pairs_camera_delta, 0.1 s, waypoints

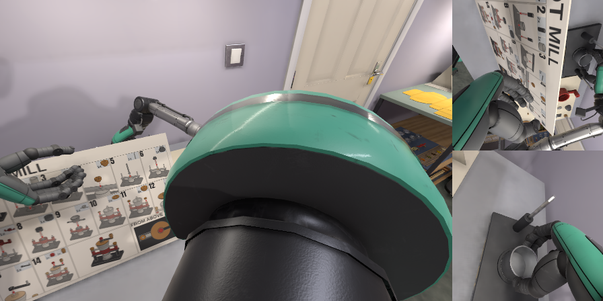R -353 27 745, -1 78 62, -99 9 -12, 49, tips 15 14 124, 25 78 125, 6 78 125, -10 43 55, -22 42 51. L -312 22 405, 53 -36 77, 8 -88 -47, 30, tips 15 -24 124, 21 -69 126, 4 -69 125, -12 -70 122, -28 -72 109. Base. Head -73 38. Camera 566, 4 -78 -62

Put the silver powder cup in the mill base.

R: position x=+0 y=+2 z=+2 grip=-15 thumb thumb_x=+1 thumb_y=+15 thumb_z=-2 index index_x=-1 index_y=-8 index_z=-1 middle middle_x=+0 middle_y=-7 middle_z=-2 ring ring_x=+0 ring_y=+0 ring_z=+0 little little_x=+0 little_y=+0 little_z=+0 | L: position x=+0 y=+0 z=-1 rotation rx=-0.1 ry=+0.0 rz=+0.3 grip=+1 thumb thumb_x=+0 thumb_y=+0 thumb_z=+0 index index_x=+0 index_y=+1 index_z=+0 middle middle_x=+0 middle_y=+0 middle_z=+0 little little_x=+0 little_y=+0 little_z=+0 | base forward=+0 left=+0 turn_left=+0.0 | head pan=+0.9 tilt=+0.2
